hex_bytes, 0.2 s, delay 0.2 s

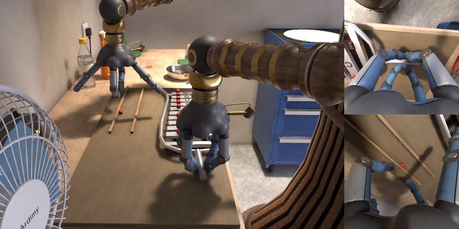R -185 409 992, 0 100 0, -2 0 -100, 48, tips 0 -39 171, 143 0 160, 0 28 163, -146 0 157. L 75 457 638, 0 100 -2, 75 -2 -66, 15, tips 0 19 176, 11 9 173, -8 -16 175, -18 -6 176. Base. Camera 499, 0 44 90, 100 0 0

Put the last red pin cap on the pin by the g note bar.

8017FC7FF800800800DB980080D8048008008008007F17FF8008008007497D58007FA80E85BFFD800800800800800800800800800800800800800800800
